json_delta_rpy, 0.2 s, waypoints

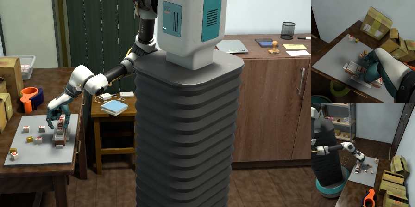R 329 -359 834, 10 13 -99, 80 -60 0, 21, tips 15 22 124, 15 72 125, 6 43 74, -10 39 65, -22 40 58. Base. Camera 1103 974 1712, -62 -63 -46, -72 70 1

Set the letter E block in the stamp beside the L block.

{"arm": {"position": {"x": 15.1, "y": -11.3, "z": 13.7}, "rotation": {"roll": -3.1, "pitch": 2.3, "yaw": 14.8}, "thumb": {"thumb_x": 0.2, "thumb_y": -0.6, "thumb_z": 0.0}, "index": {"index_x": 0.3, "index_y": 0.3, "index_z": 0.0}, "middle": {"middle_x": -0.1, "middle_y": 0.4, "middle_z": -0.1}, "ring": {"ring_x": 0.0, "ring_y": 0.0, "ring_z": 0.2}, "little": {"little_x": 0.5, "little_y": 0.0, "little_z": 0.7}}, "base": {"forward": 0.0, "left": 0.3, "turn_left": 0.0}}
